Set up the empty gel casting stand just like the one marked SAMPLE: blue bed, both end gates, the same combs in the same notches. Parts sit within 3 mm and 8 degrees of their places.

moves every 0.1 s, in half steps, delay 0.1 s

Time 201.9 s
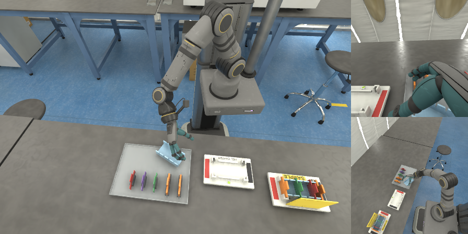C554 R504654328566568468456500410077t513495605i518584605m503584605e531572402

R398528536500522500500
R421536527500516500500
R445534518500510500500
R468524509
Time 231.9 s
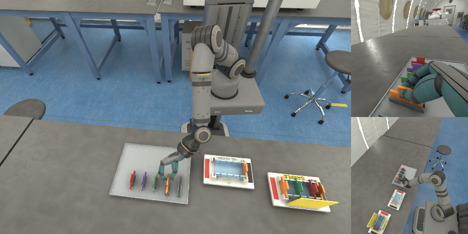C554 R489669302491567426401500512003t513532605i518547605m503548605e523583388

Rt499508497
Rt499509497i499496498
R500496497m500496498
R500476497
R501452498
R507426504
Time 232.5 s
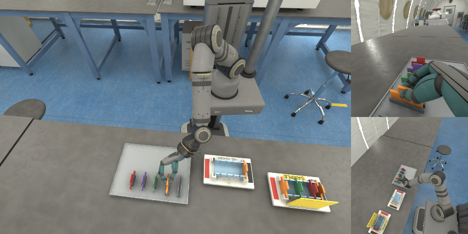C554 R489668301491567426401500512002t513533605i518547605m504547604e523582389

R519410509
R549416516e560446544
R583434527e568450543
R612460536e572456539
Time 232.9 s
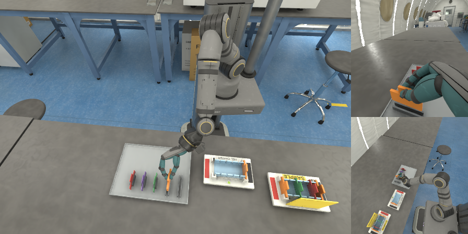C554 R491656303491567426401500512002t513533605i518548605m504547604e530575394

R629480543e575464533
R640492546e573470529
R643500549e567476526
R638506548
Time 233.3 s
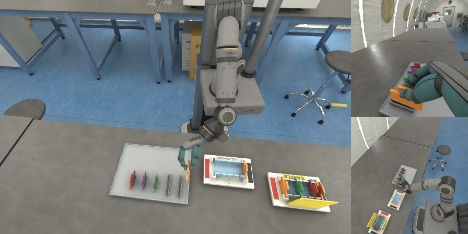C554 R510651309491567426401500512002t513533605i518548605m504547604e542569399

R627512543
R594526531
R558536518
R528532508
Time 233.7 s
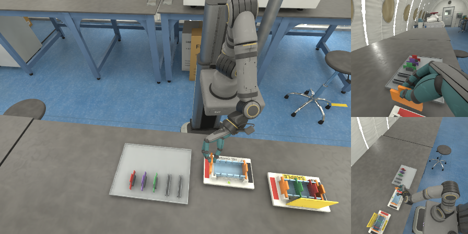C554 R530652316491567426401499512002t513533605i518548605m504547604e550567402

hold
hold
hold
hold
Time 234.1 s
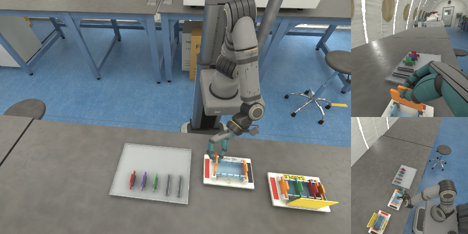C554 R534656317491567426401499512002t513533605i518548605m504547604e548568398

R498508499500494500500
R496516499500490500500
R496520499
R497518500501494498500
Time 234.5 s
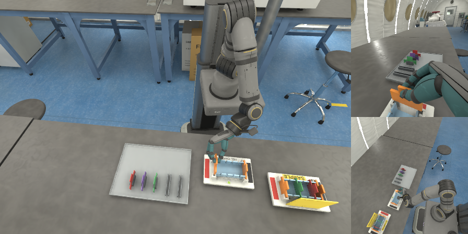C554 R533657317493567426400499509002t513533605i518548605m504547604e547568398

R498512499
hold
hold
hold
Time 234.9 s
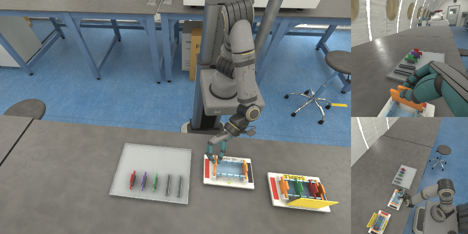C554 R533659316495567426400500507002t513533605i518548605m504547604e546569397

R500500500
R500502500
R500504500
R500506500
R498506499
R498506499
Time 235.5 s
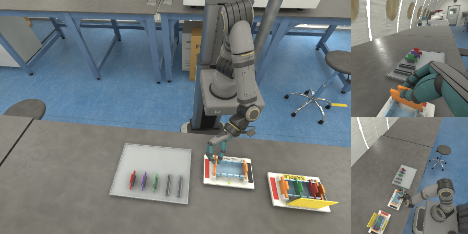C554 R533660317495567426400500507002t513533605i518548605m504547604e545569396

R498504499
hold
hold
R500506500
R500512500
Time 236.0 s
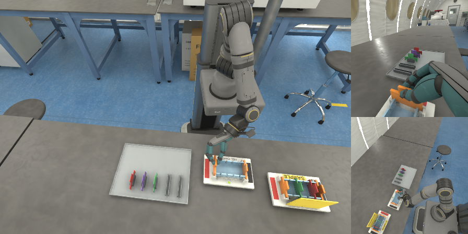C554 R533661317495567426400500507002t513533605i518548605m504547604e545569395

R500520500
R500524500
R498524499
R498520499
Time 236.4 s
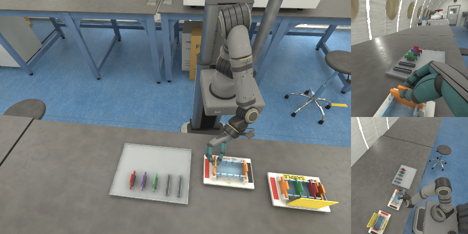C554 R533663317495567426400500507002t513533605i518548605m504547604e543571393

R498514499
hold
hold
hold
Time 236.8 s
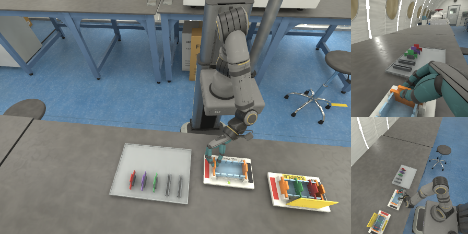C554 R533666316495567426400500507002t513533605i518547605m504547604e541572391

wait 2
Rt500504499i500498499m500498499
Rt499500500i500500501m500499500
Rt500499500i500501500m500501500
Rt500498500i500502500m500502500
Rt500498500m500503500
Rt500497500i500503500m500503500
R500500500t500494500i500505500m500505501
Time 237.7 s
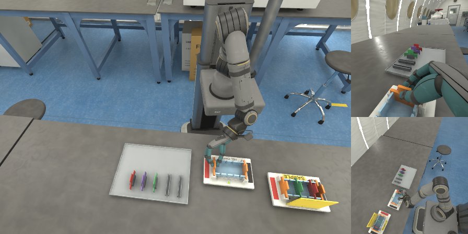C554 R533666317495567426400500507007t513530605i518550605m504550604e541572390

Ri500504500m500503501
hold
Rm500501500
hold
hold
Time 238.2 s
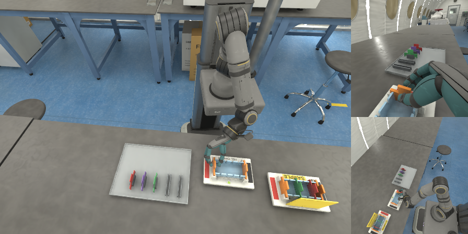C554 R533666317495567426400500507017t513525605i518554605m504554605e541572390

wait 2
R499490502
R499474507
R492452512
R481434516
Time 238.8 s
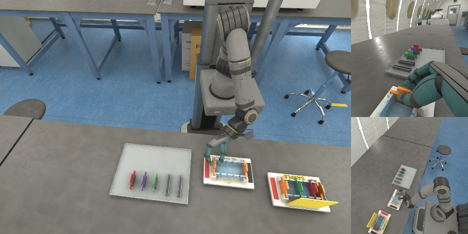C554 R533664317495567426400500507017t513525605i518554605m504554605e542571392

R453438512
R418458503
R386482497
R367496491499502502500
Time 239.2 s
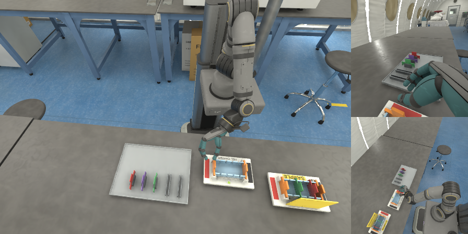C554 R525655319495567426400500507017t513525605i518554605m504554605e550566403

R360502490e446510495
R359502492e437516493
R359504492497504500500
R358504493
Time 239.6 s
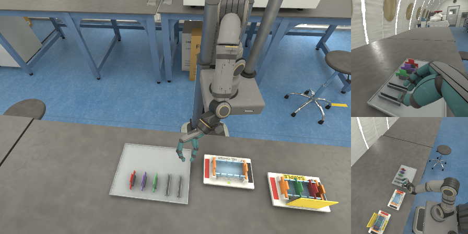C554 R504656317494567426400500508017t513525605i518554605m504554605e543567403

R359504492
R358502491
R358502491499504502500
R358504491
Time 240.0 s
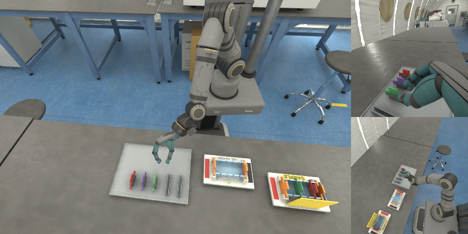C554 R482656316493566426400500509017t513525605i518554605m504554605e533571402

R363508490e429542494
R374512489
R399522489
R434532488
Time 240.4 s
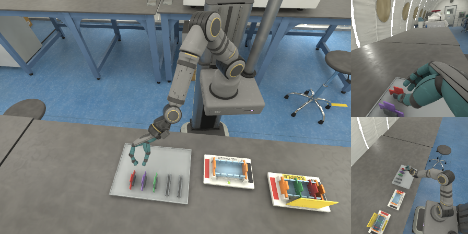C554 R461657314492566425401500510017t513525605i518554605m504554605e522577400

R466532487
R487522491
hold
hold
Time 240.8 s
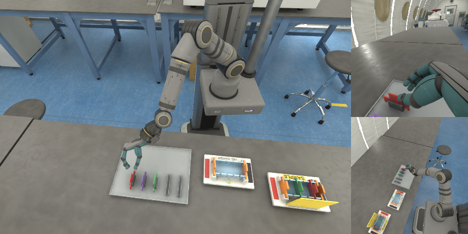C554 R454662313492566425401500511017t513525605i518554605m504554605e516583398

hold
hold
R499510489t500501499i500499500m500499500
R499522480
R498532469t500501500
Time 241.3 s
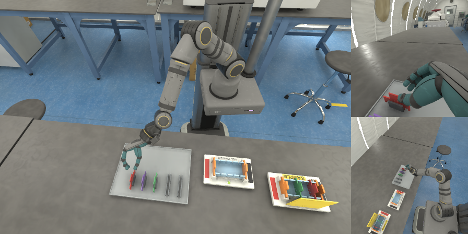C554 R454663312492566425401500511016t513525605i518554605m504553605e515584398

R498536466
R496534468
R498528472
R500518482
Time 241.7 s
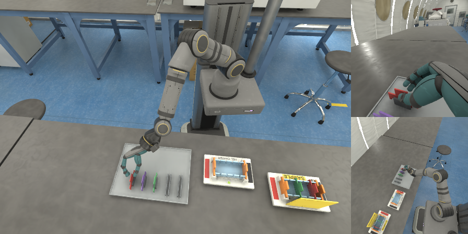C554 R454668307492566425401500511015t513526605i518553605m504553605e513588394

R501510490
hold
hold
hold
Rt500504500i501498500m499497500
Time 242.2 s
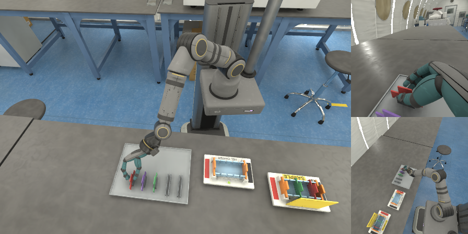C554 R454670306492566425401500511015t513526605i518553605m504553605e512591392

hold
Rt500505499i500498500m500497499
Rt500505499i500498500m500496499
Rt500505499i500498500
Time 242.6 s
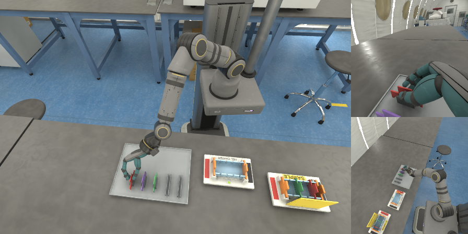C554 R454670306492566425401500511008t513530604i518551605m503550605e512591392

Rt500504499i500497499m500497499
Rt501504500i499497500m500496499
Rt501503500i499497500
Rt500504499i500497499m501496498
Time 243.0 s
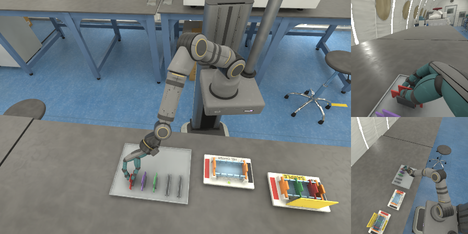C554 R454670306492566425401500511001t513534604i518548605m503547604e512591392

Rt500507498i500495498m501496498
Rm501496498
Rt500508497
Ri499496498
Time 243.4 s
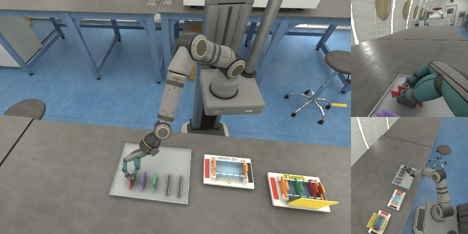C554 R454670306492566425401500511000t513535604i518547605m504546604e512591392

hold
R501496498
R501476498
R501452498
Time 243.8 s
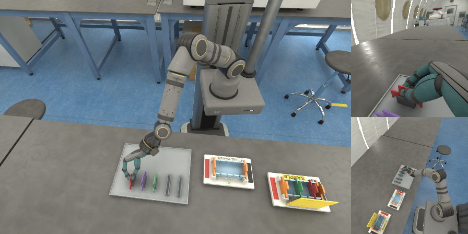C554 R454670306492566425401500511000t513535604i517547604m504546604e512590392

R503426500
R507410501
R531406501
R560412504
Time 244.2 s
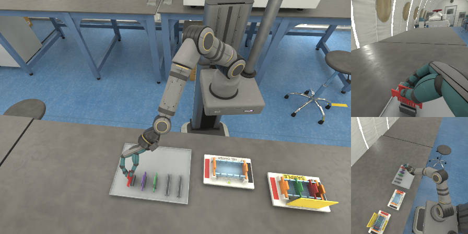C554 R454659306492566425401499511000t513535604i517547604m504546604e517585393

R595438506e571442525
R624464509
R641486511
R648496512
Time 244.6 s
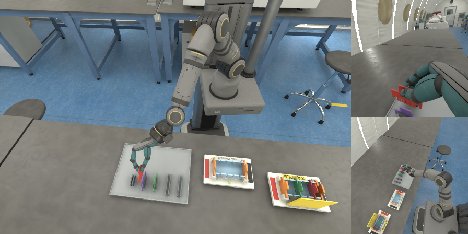C554 R469649307492566425401500511000t513535604i517547604m504546604e528576396

R651500512
R651502512
R653502513
R653502513
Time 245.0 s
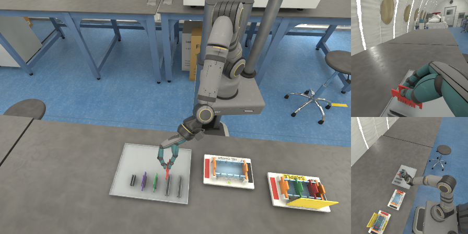C554 R492649308491566425401499511000t513535604i517547604m504546604e539570399

R653502513
R651502512
R651502512
R651502512
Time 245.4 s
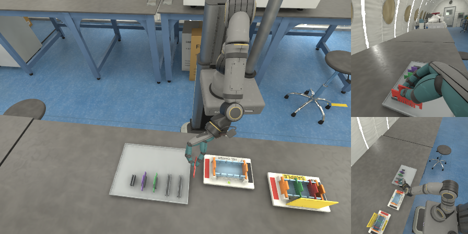C554 R516649310491566425401499511000t513535604i517547604m504546604e548567401

R653500513
R651500512e516504482
R647500511
R634504510
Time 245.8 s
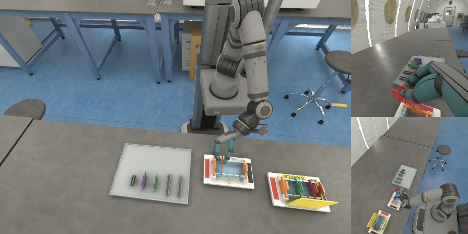C554 R540649312491566425401499511000t513535604i517547604m504546604e553566401

R604514508
R569526506
R536524502
hold
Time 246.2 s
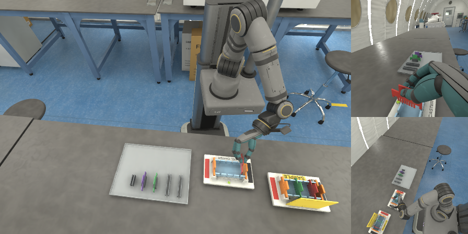C554 R556651313491566425401499511000t513535604i517547604m504546604e553568394

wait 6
R497500500
hold
hold
hold
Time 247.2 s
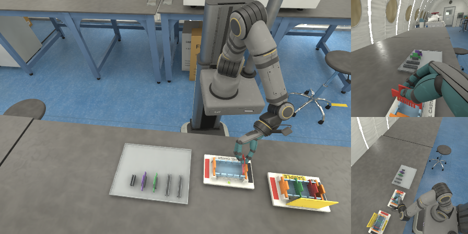C554 R557652313492566425401499511000t513535604i517547604m504546604e553569392

R498510499502492507500
R498522499505486515500
R498536499505484515500
R501542498504488511500
R500544500
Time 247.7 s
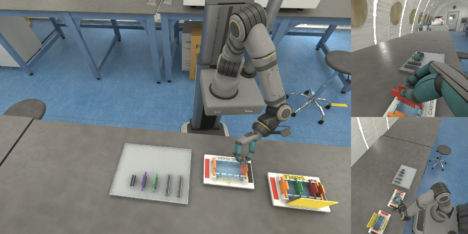C554 R557655313492567426400494505000t513535604i517547604m504546604e553571390

R500538500
R498526499
hold
hold
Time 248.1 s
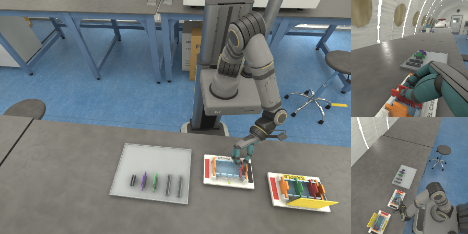C554 R557661313492567426400491502000t513535604i517547604m504546604e552574384

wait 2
R499500502
R499502502
R499506502
R498508499
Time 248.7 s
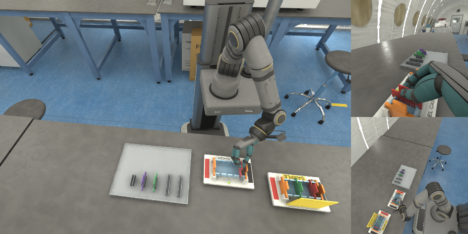C554 R557662313493567426400491502000t513535604i517547604m504546604e551574383

R498512499
R498516499
R500516500
R500514500
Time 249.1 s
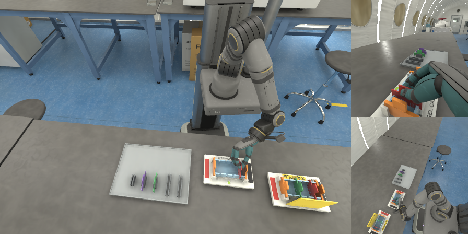C554 R557664313492567426400491502000t513535604i517547604m504545604e551575382

hold
hold
hold
hold
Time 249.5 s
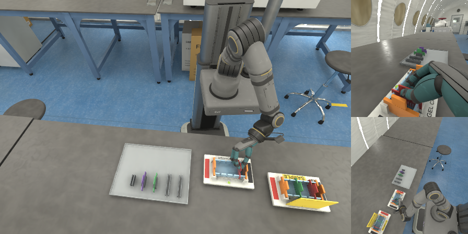C554 R557666313493567426400491502000t513535604i517547604m504546604e551576380

Rt499501500i500497499m500497499
Rt500501500i500499500m500499500
Rt500500499i500501500m500501500
Rt500500499i500502500m500502500
Rt500499500i500502500m500502500
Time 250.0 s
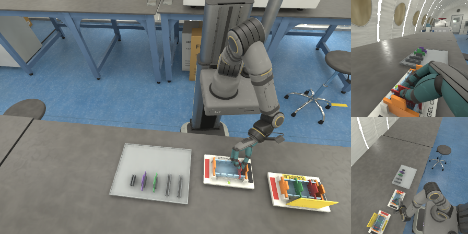C554 R557666314493567426400491502001t513533604i517547605m504546604e551576380

Rt500497500i500503500m500503500
Rt500496500i500503500m500503500
Rt500495500i500502500m500502500
Ri500499500
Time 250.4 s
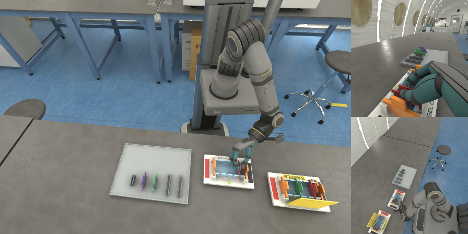C554 R557666314492567426400492502004t514533604i517551604m504549604e551576380

Rt499494501
hold
Rt499494502
R503498500t499493502
R503484505
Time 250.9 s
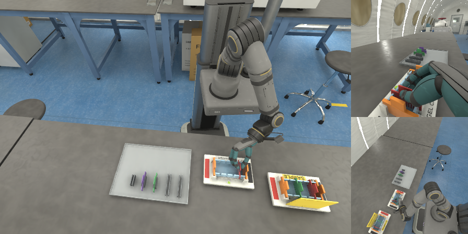C554 R556665314492567426400492503006t514531604i517550604m504550604e551576381

R502464510
R490444515t499494501
R468434515t500498500i500501500m500501500
R433448508t500500499i500502501m500502501
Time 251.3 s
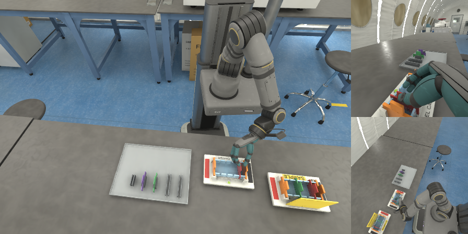C554 R556660315493567426400492502012t513525605i517550604m504550604e552573385

R398470499500502500500m499502501
R373490494500504497500t500501500m499502501
R362498492i500501500
R356502492500506494500
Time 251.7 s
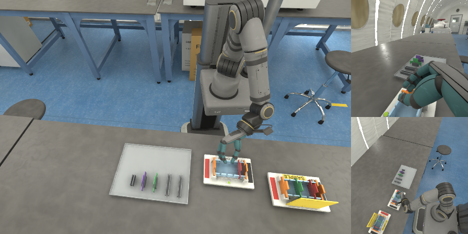C554 R541655315492567426400492503014t513526604i517552605m504552605e552568396

R356502492500506494500
R356502492500508494500e458504506
R356504492500506494500
R356504492500506494500
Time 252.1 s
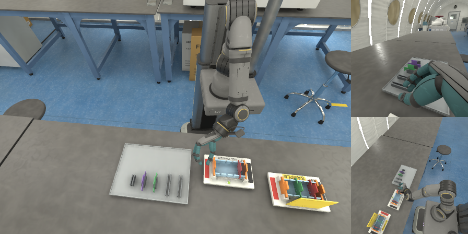C554 R519655314492567426400495506014t513526605i518552605m503552605e548567399

R356504492498506493500
R356504492498506496500
R358504493498506496500
R365510491
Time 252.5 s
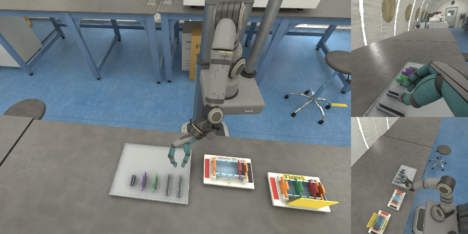C554 R496656312492567426400499510014t513526605i518553605m503552605e540569398

R379516490500504497500
R413528488
R448534487
R477528490
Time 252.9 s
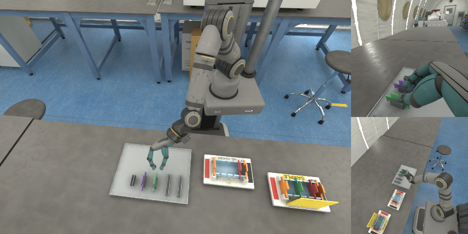C554 R478659311492567426401500511014t513526605i518553605m503552605e531574396

hold
hold
hold
hold
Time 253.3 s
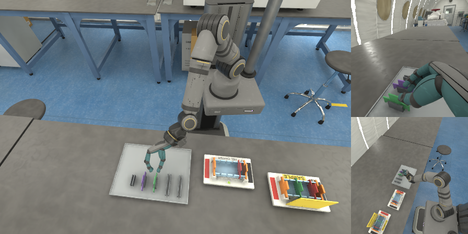C554 R477662310492567426401500512014t513526605i518553605m503552605e528576394

hold
hold
R501500498
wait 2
R501510490t500499500m500501500
R500522482
R498534472
R496538468
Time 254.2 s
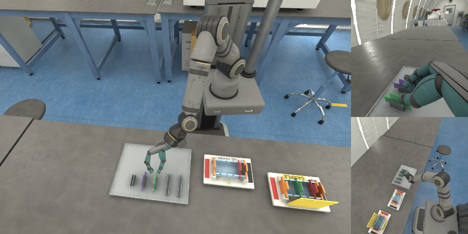C554 R477663309492567426401500512015t513526605i518553605m503553605e527577393

R498534469e473534476
R498528475e477530480
R499518483
hold
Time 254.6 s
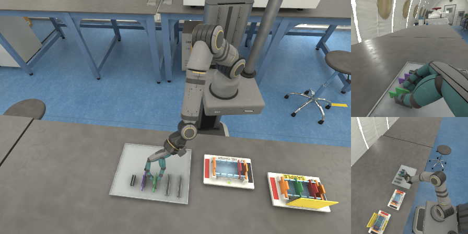C554 R476669304492567426401500512015t513525605i518553605m503553605e523582389

hold
hold
hold
Rt500504500i501498500m500497500
hold
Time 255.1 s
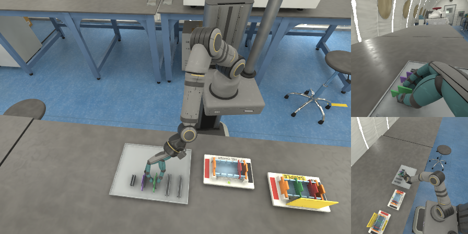C554 R476670303492567426401500512015t513525605i518552605m503553605e522584388

Rt500504500m500497499
Rt500505500i500497500m500496499
Rt500505499
Rt501506499i499497499m500497499
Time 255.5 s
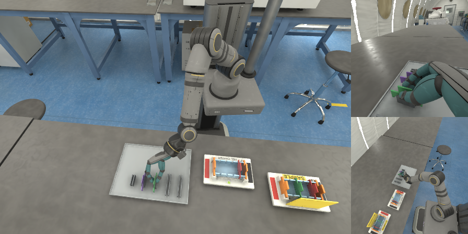C554 R476670303492567426401500512006t513531605i518550605m503549604e522584388

Ri499496499m500497499
Ri500496499m500496499
Rt500505499
Rt500506498i500496499m500496499
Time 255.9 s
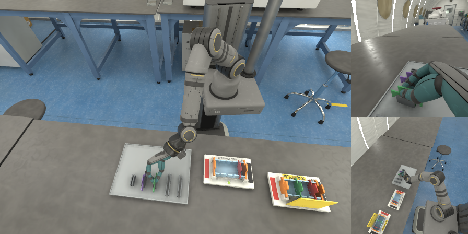C554 R476670303492567426401500512000t513534604i518547605m503546604e522584388

Rt500507497i500495498m501496497
Rt500507497i499495498
Rt500509497m501496498
hold
